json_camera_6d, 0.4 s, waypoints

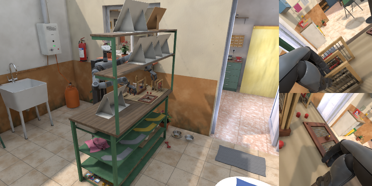R -90 9 2364, 0 93 36, 100 -1 3, 37, tips 17 20 124, 26 73 125, 6 73 125, -13 40 67. L 212 -197 2711, 6 94 33, -87 -11 47, 9, tips 17 -34 124, 25 -59 125, 6 -59 125, -13 -40 67. Base. Camera 1857, 0 -93 -36
{"right": {"position": [-0.090, 0.009, 2.364], "rotation": [-0.029, -0.356, 0.934, 1.000, -0.006, 0.029], "gripper": 0.037, "thumb": [0.017, 0.020, 0.124], "index": [0.026, 0.073, 0.125], "middle": [0.006, 0.073, 0.125], "ring": [-0.013, 0.040, 0.067]}, "left": {"position": [0.212, -0.197, 2.711], "rotation": [-0.483, 0.313, -0.818, -0.874, -0.107, 0.475], "gripper": 0.009, "thumb": [0.017, -0.034, 0.124], "index": [0.025, -0.059, 0.125], "middle": [0.006, -0.059, 0.125], "ring": [-0.013, -0.040, 0.067]}, "base": [0.000, 0.000, 0.000]}

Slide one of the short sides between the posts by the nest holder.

{"right": {"position": [-0.090, 0.009, 2.363], "rotation": [-0.029, -0.357, 0.934, 1.000, -0.006, 0.029], "gripper": 0.036, "thumb": [0.017, 0.020, 0.124], "index": [0.026, 0.073, 0.125], "middle": [0.006, 0.073, 0.125], "ring": [-0.013, 0.040, 0.066]}, "left": {"position": [0.211, -0.195, 2.711], "rotation": [-0.483, 0.314, -0.817, -0.874, -0.107, 0.475], "gripper": 0.001, "thumb": [0.017, -0.034, 0.124], "index": [0.024, -0.056, 0.124], "middle": [0.006, -0.052, 0.125], "ring": [-0.013, -0.040, 0.067]}, "base": [0.000, 0.000, 0.000]}
